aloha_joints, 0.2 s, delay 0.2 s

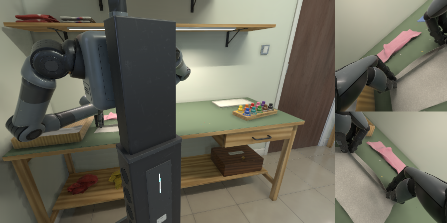R joints 41 60 -94 123 1 -74 113, 429 -143 19, 1 -1 -100, 98 -22 1, 0, tips 17 39 124, 24 53 126, 6 55 125, -13 47 121. L joints 20 32 -56 104 10 -56 41, 507 24 19, 1 -2 -100, -89 45 -1, 0, tips 17 -36 124, 24 -50 125, 6 -52 126, -13 -48 121. Torso joints 701. Base. Camera -572 245 489, 76 -54 -36, -59 -81 -2
[0.340, 0.560, -0.981, 1.821, 0.182, -0.983, 0.723, 0.00, 0.017, -0.036, 0.124, 0.024, -0.050, 0.125, 0.006, -0.052, 0.126, -0.013, -0.048, 0.121, 0.711, 1.050, -1.646, 2.150, 0.009, -1.294, 1.977, 0.00, 0.017, 0.039, 0.124, 0.024, 0.053, 0.126, 0.006, 0.055, 0.125, -0.013, 0.047, 0.121, 0.701, 0.000, 0.000, 0.000]

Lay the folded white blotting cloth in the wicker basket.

[0.350, 0.568, -0.970, 1.861, 0.197, -1.025, 0.721, 0.00, 0.021, -0.070, 0.109, 0.022, -0.030, 0.116, 0.006, -0.040, 0.119, -0.012, -0.048, 0.121, 0.727, 1.068, -1.627, 2.193, 0.054, -1.319, 1.950, 0.00, 0.022, 0.072, 0.108, 0.022, 0.032, 0.116, 0.006, 0.043, 0.119, -0.012, 0.047, 0.121, 0.701, 0.000, 0.000, 0.000]
